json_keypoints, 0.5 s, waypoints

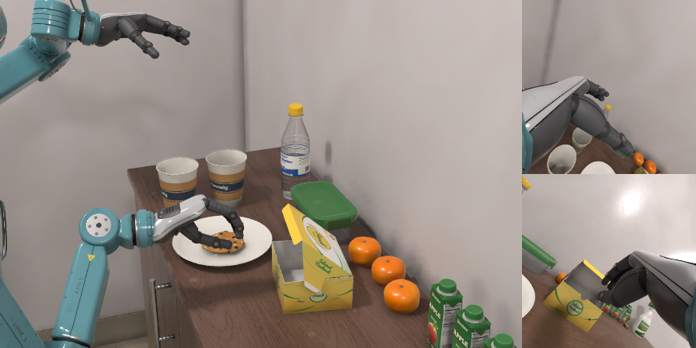R 549 -118 125, 78 -14 -62, 61 -11 79, 14, tips 15 32 125, 21 61 125, 4 61 125. L 522 177 392, 70 -61 -36, -67 -74 -3, 96, tips 15 12 123, 21 -106 124, 4 -106 125. Camera 230 -1253 799, 28 86 -43, 95 -32 -1
{"right": {"points": [455.6, -100.8, 199.1, 538.4, -115.7, 111.9, 558.9, -119.5, 138.6], "thumb": [15.1, 32.2, 124.6], "index": [21.3, 60.7, 125.0], "middle": [4.1, 61.4, 125.3]}, "left": {"points": [437.8, 250.4, 436.0, 483.1, 133.6, 390.7, 560.6, 219.9, 394.2], "thumb": [15.1, 11.9, 123.1], "index": [21.2, -105.6, 124.3], "middle": [4.1, -106.1, 125.3]}}

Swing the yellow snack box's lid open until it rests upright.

{"right": {"points": [526.9, -111.4, 154.6, 620.2, -129.7, 79.4, 637.1, -132.8, 108.9], "thumb": [15.4, 32.0, 125.0], "index": [21.3, 60.9, 125.0], "middle": [4.1, 61.7, 124.9]}, "left": {"points": [437.8, 250.5, 436.0, 483.2, 133.7, 390.6, 560.6, 220.0, 394.1]}}
